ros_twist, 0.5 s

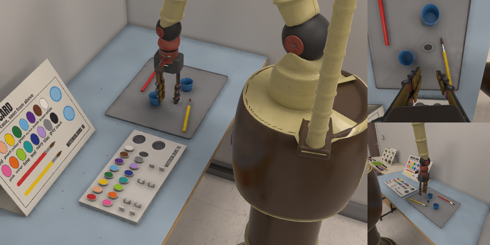R 465 -233 84, 1 1 -100, -100 10 -1, 42. Base. Camera 64 1256 1284, 17 -74 -65, -97 -23 1

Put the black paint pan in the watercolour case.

twist: {linear: {x: -0.015, y: -0.137, z: -0.059}, angular: {x: 0.01, y: 0.00, z: 0.04}}
gripper: {position: 0.042}
cmd_vel: {linear: {x: 0.000, y: 0.000}, angular: {z: 0.000}}
